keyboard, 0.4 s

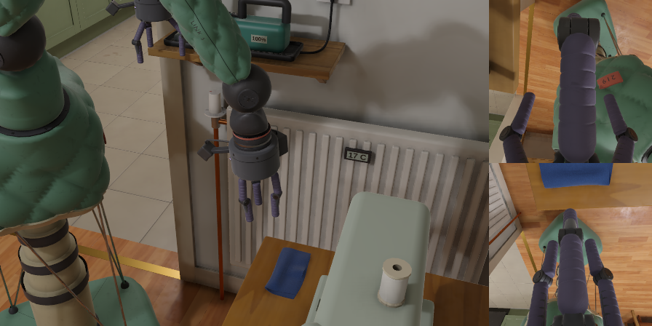R 28 596 772, 10 99 4, 16 2 -99, 41. L -204 471 1196, 0 100 0, 43 0 -90, 102. Camera 1485, 0 54 84, 100 0 0

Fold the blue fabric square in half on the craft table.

esc
